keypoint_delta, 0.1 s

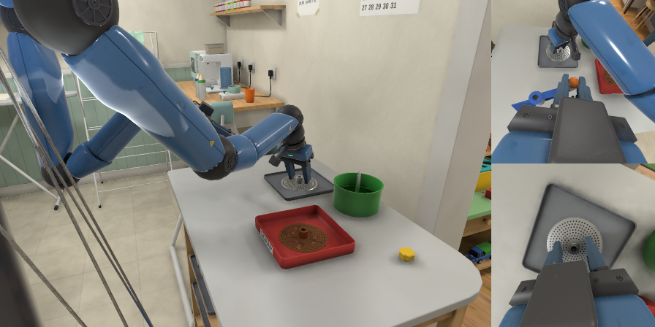R 162 449 955, 21 93 28, 80 0 -59, 46. L -50 281 851, 80 59 12, 15 0 -99, 19. Base. Camera 476, -1 39 92, 100 2 0

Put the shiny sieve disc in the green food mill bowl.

R500503500501499501501499501 L500500500497500518502500481 B500500500
